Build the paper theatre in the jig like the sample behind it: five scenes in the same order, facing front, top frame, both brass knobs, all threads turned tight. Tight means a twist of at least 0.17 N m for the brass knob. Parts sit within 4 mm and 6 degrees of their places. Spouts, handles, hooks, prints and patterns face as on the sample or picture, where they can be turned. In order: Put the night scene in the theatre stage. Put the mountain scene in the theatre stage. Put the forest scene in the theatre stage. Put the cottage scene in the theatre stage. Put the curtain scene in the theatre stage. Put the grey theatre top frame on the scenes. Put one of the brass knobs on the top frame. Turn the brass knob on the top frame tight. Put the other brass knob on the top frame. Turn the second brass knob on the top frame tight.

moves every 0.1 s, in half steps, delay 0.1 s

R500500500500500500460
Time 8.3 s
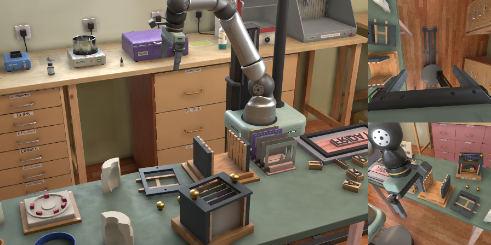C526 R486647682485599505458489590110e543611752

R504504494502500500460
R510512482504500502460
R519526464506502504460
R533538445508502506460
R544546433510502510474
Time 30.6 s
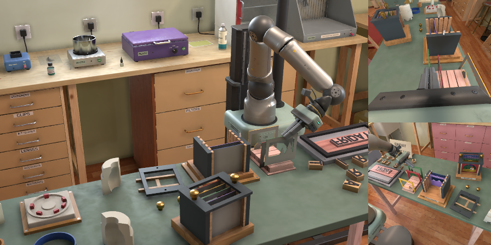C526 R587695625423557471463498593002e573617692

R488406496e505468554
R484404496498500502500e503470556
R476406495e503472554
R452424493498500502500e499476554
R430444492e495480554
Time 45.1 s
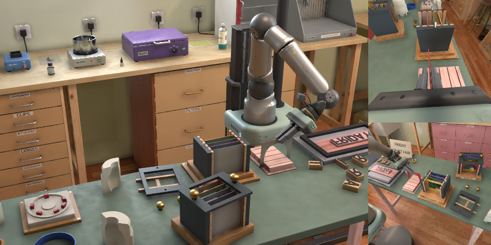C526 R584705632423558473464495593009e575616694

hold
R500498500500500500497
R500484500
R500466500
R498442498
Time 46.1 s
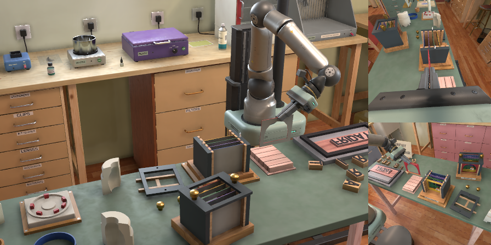C526 R582679631423558472464496593002e577608710

R448424497498500502500
R426446498496500502500
R410472498
R404490498498500502500
R400498497496500502500
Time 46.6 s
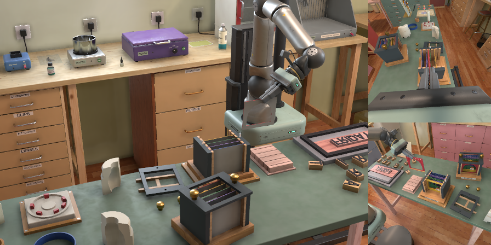C526 R564664630422556471464498593002e581602727

R400500499
R400500499498500500500
R402500498498500500500
R414508500
R432516500
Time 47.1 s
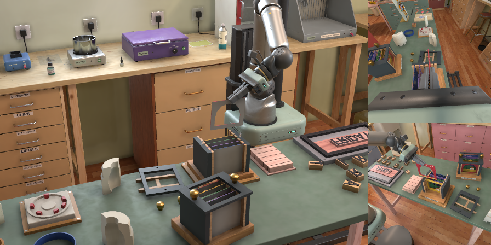C526 R536664630422555470464500593002e582601733

R460524499498500502500
R484526500
R496516500
R500506500
hold
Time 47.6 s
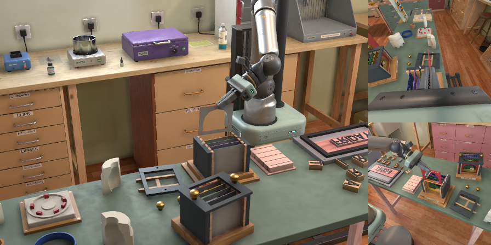C526 R529669630422554469464500593002e579602731

hold
R502508502500500498500
R504516502498500498500
R500516500500500496500
R496510500
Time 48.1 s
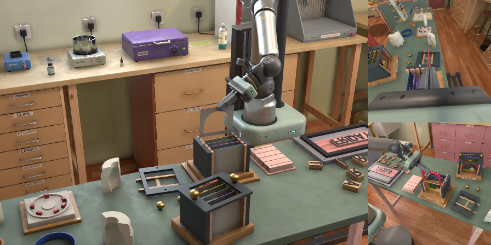C526 R529672630422555469464501593002e579602731

R496506500
R500502500500500498500
hold
hold
R498514498e486502494
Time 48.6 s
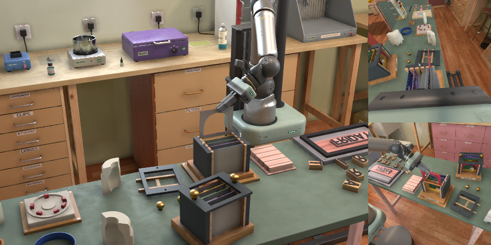C526 R529673630423556469464502593002e578602730

R496534498502500498500e476504487
R496562500502500496500e467508475
R500582500
R500590500
R500582500
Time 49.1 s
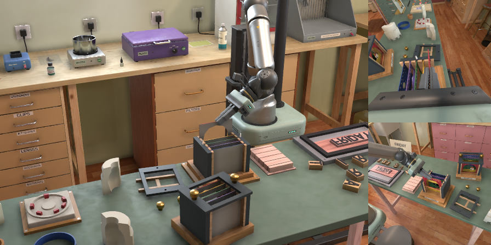C526 R528688630424558470464501593002e571604725

R500556500
R500532500
R502512500
hold
R500500500
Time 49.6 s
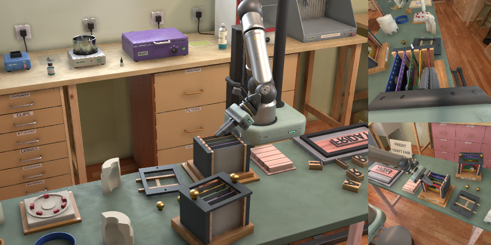C526 R528699630424558470464501593002e565607717

hold
R500500500500500500514
hold
hold
hold
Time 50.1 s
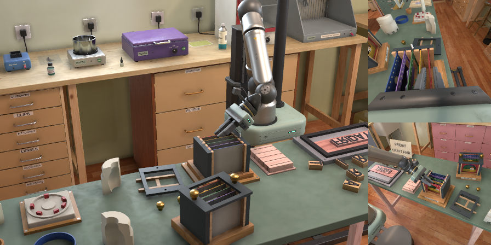C526 R528699630424558470464501593016e565607717

R500498500
R500482500
R496464498
R486446488500502498500
R469438471502502494500
R447456453502502492500e468510489
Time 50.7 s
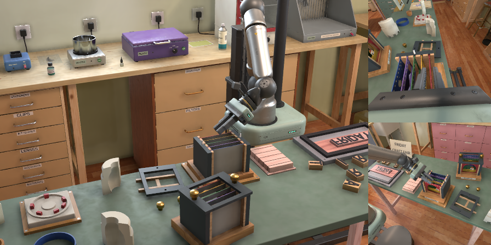C526 R527691629425558470464501593016e567605721

R430484440502504492500e439526462
R422504432504504492500e431538446
R424510430504504492500e433544442
R424512432502504492500e437550442
R424514432502506492500e440556441
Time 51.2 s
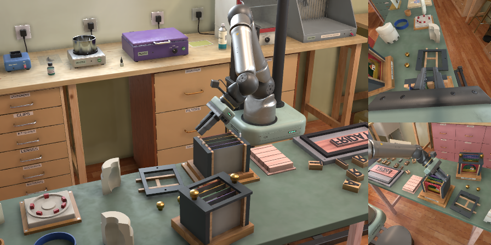C526 R509686613429565475468501595016e553613711

R424514432504506492500e444562437
R426518430504504492500e450568435
R430532436502504492500
R437552444502504492500
R453574457502504494500
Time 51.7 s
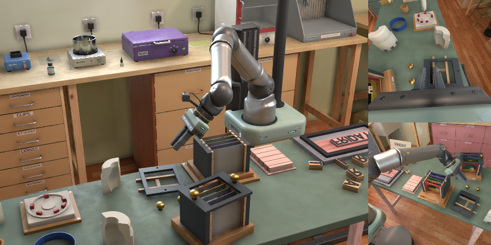C526 R488692595434572481473501596016e538631694

R471590473502504494500
R488594486502504494500e479552473
R498588496e482540482
R500568500500502498500
R502542500
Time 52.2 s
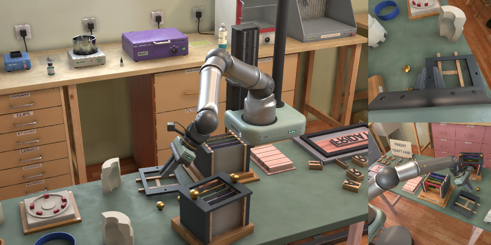C526 R481715588437577485477500597016e532647683

R502522500
hold
hold
hold
R500498500500500500530
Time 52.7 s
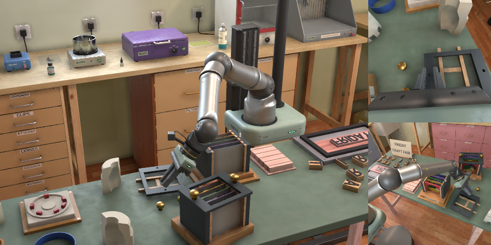C526 R481721588438577485477500597016e531649682

hold
hold
hold
R500508500
R500518500
R500526500
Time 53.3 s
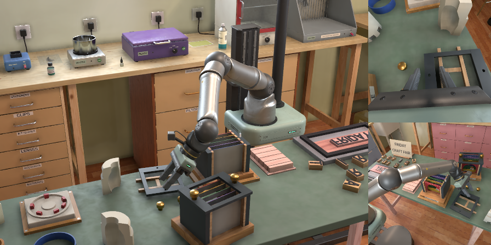C526 R481721588438577485477500597046e531649682

R500526500
R500520500
R500510500
hold
hold
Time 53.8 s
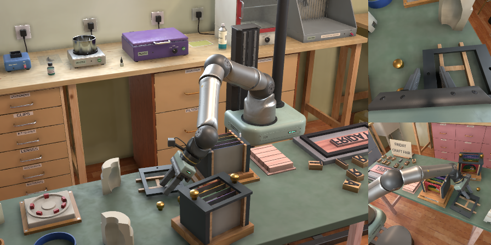C526 R481727588438577485477500597046e531651681

R500500500500498500460
R500500500500498500460
R500500500500500500460
R500500500500500500490
R500496500500500500490
R500484500500500500490
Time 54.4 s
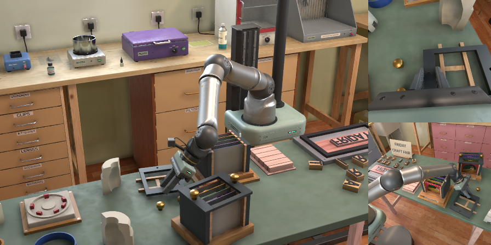C526 R481727588438577485476500597028e531651681

R500464500
R500438500
R500418500e506474514
R500404500500494500500e505468522
R502400500500486500500e505460530
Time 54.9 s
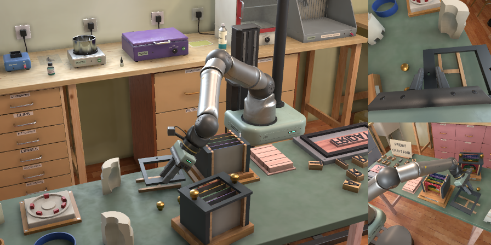C526 R481714588438577485476500597028e532646683

R514400506500472500500e501446548
R530410511500458500500e498436568
R551428523500448500500e500432584
R569450530500446500500e502434592
R575472536500446500500e502444590
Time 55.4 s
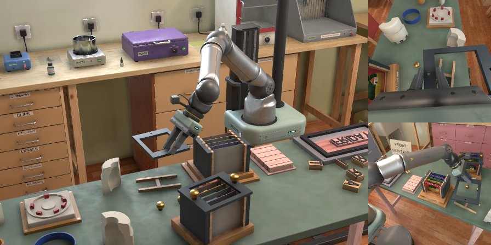C526 R487689591445577466448500585028e533631699

R577490538500444500500e498456586
R577500540502444498500e492470582
R577500540502444498500e484482576
R577502540500444498500e474496573
R579502540500444498500e462512569
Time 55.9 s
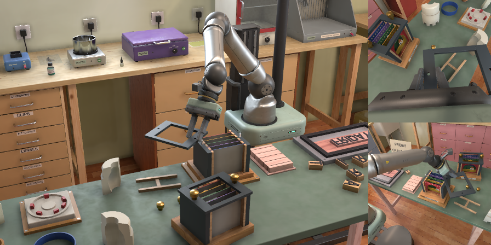C526 R509685601469577444412499547028e532620722

R581502542500444498500e450526565
R581502544500444498500e437542560
R585500548500444498500e415570552
R587500552500446498500e401598541
R585502552500450498500e407610524
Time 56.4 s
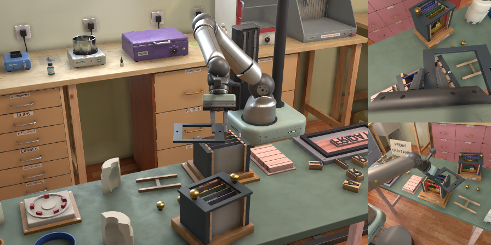C526 R532686613502577436400500496028e518628739

R577506546500458500500e426600508
R551514531500474500500e452572497
R524522515502486498500e472548493
R510516506e484528494
hold
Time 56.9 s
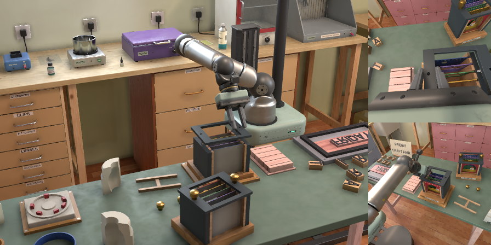C526 R548688623522577440406500465028e502649742

R500500500
hold
hold
R500500500
R500504500
R502512500500498502500
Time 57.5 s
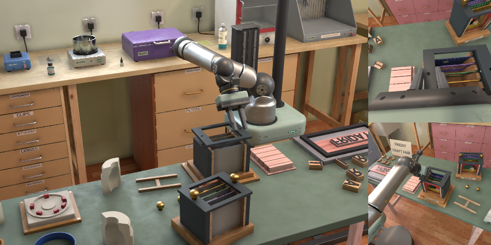C526 R548689623523577440407500464028e501651742

R502516500
R500518500
R500518500
R500518500
R500514500
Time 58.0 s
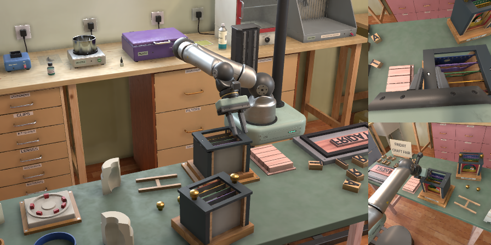C526 R549694623523577441407500463028e501652742

hold
hold
R500500500500500500512
hold
hold
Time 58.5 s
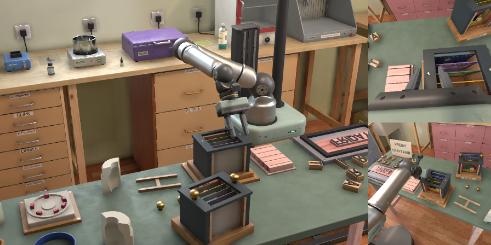C526 R549695623523577441407500463040e500652742

hold
R500498500
R500482500
R500464498502502498500
R496456488514518490500
R491456476526536481500
R489472464533548477500
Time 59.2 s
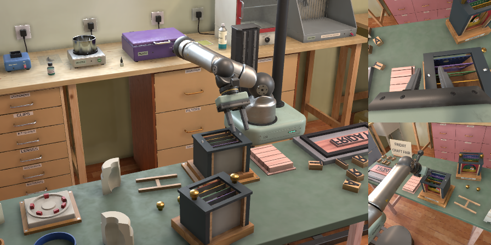C526 R548689622523579443405505469040e502649740

R487492458535554477500
R487504456535558479500
R487506458536560481500e544470429
R487508460534562483500e544478427
R487508460532564487500e546482427
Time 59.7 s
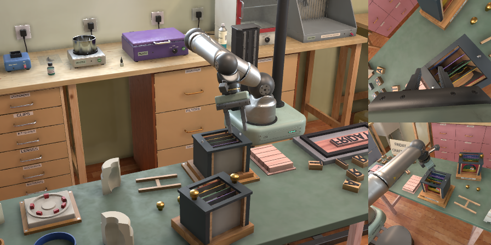C526 R545686611516591461407527525040e514637722

R487506462532564491500e548488425
R487506462530564493500e550496423
R487508460528566495500e550506421
R485506458528566499500e550516417
R487506456526564501500e552526413
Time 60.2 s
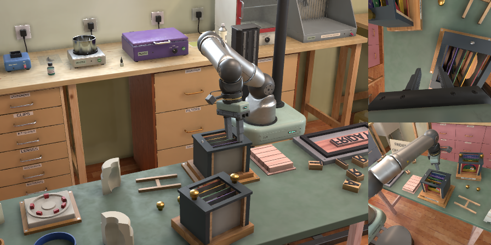C526 R541688601507598482443518580040e527635701

R487508456522560503500e552534415
R489506462516546506500
R491504472510528506500
R494502486504514504500
hold
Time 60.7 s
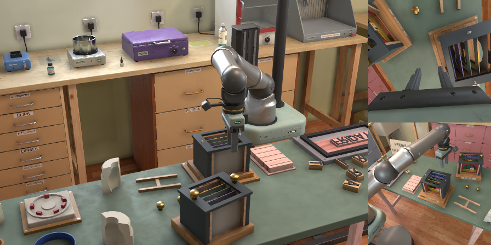C526 R538689590500600499487501599040e539643680

R498498500500500500500
R500498500
hold
B500499500
B500493500
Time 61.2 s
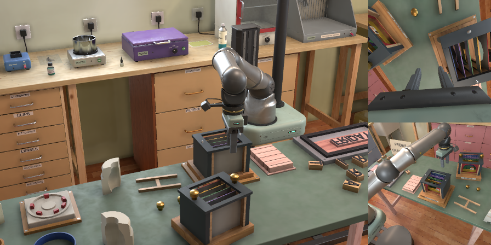C526 R537689590500600500489500599040e540644679

B500482500
R498502500 B500469500
B500457500
B500448500
B500441499
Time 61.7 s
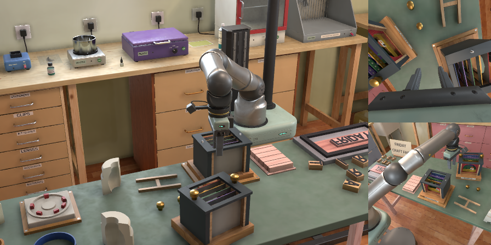C526 R523689584500600500489500599040e528644675

B500438499
B500438500
B500441500
B500447500
B500455500
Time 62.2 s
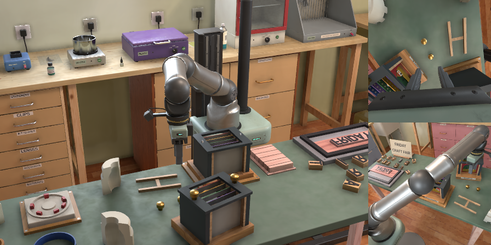C526 R491689572500600500489500599040e497644663

B500465500
B500477500
B500490500
hold
hold
